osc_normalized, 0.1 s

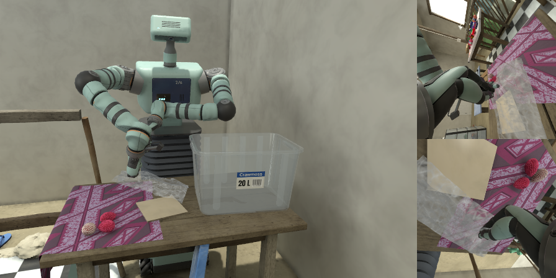R 471 -186 709, -82 12 -56, 46 -46 -76, 0, tips 11 34 105, 14 42 105, 6 38 53. L 391 -141 779, 43 10 -90, -49 86 -14, 0, tips 12 -37 103, 18 -43 106, 3 -42 105. Camera 1529 -192 1109, -93 26 -24, 26 97 2

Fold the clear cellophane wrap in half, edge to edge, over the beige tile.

[0.027, -0.002, 0.003, 0.071, -0.011, 0.057, 1.00, 0.000, 0.000, 0.000, 0.000, 0.000, 0.000, 0.000, 0.000, 0.000, 0.000, 0.000, 0.000, 0.000, 0.000, 0.000, 1.00, 0.000, 0.000, 0.000, 0.000, 0.000, 0.000, 0.000, 0.000, 0.000]
